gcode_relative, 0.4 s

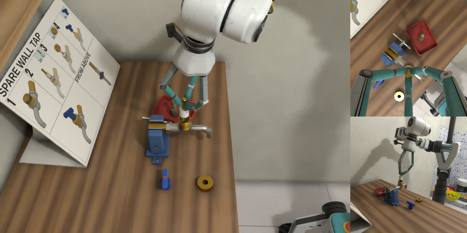R 666 -78 177, 15 -17 -97, -97 -20 -12, 7, tips 0 -10 198, 8 5 199, -9 5 199. Base. Camera 634 507 777, 6 -67 -74, -100 -5 -4

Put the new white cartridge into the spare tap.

G91 G1 X0.2 Y-0.4 Z-8.7 A0.0 B0.0 C0.0 S0.0
M100 (index) 0.1 -1.1 -0.9
